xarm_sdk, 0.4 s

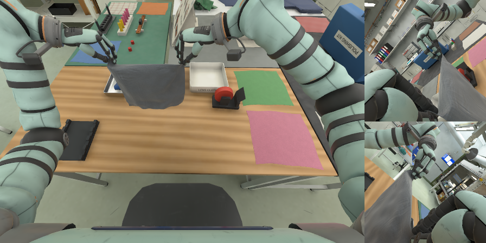R 501 -1 1094, 11 34 -93, 29 89 36, 0, tips 13 31 105, 18 41 105, 5 43 106. L 500 210 1093, 12 -38 -92, -29 87 -40, 0, tips 9 -33 105, 16 -41 105, 4 -42 106. Base. Head 0 52. Camera 134 0 1349, 51 0 -86, 0 -100 0
right.set_servo_cartesian([501.3, -0.9, 1093.7, 159.0, -0.2, 162.0])
right.set_gripper_position(0)
right.move_thumb(12.6, 31.4, 105.3)
right.move_index(17.8, 41.5, 105.3)
right.move_middle(4.9, 43.3, 105.9)
left.set_servo_cartesian([500.4, 210.5, 1093.2, -156.3, -0.4, -161.4])
left.set_gripper_position(0)
left.move_thumb(8.8, -32.6, 105.0)
left.move_index(16.3, -41.0, 105.0)
left.move_middle(4.2, -42.2, 106.3)
base.move(0.0, 0.0, 0.0)
head.move(0.0, 51.6)

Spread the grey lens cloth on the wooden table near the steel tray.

right.set_servo_cartesian([525.3, -0.9, 1061.9, 159.7, 0.0, 162.1])
right.move_thumb(15.5, 59.1, 92.5)
right.move_index(15.6, 23.3, 96.2)
right.move_middle(4.2, 34.5, 100.9)
left.set_servo_cartesian([524.1, 210.0, 1061.9, -157.9, 0.0, -162.3])
left.move_thumb(14.9, -53.0, 96.7)
left.move_index(16.2, -27.3, 98.6)
left.move_middle(4.2, -34.8, 102.0)
base.move(0.0, 0.1, 0.0)
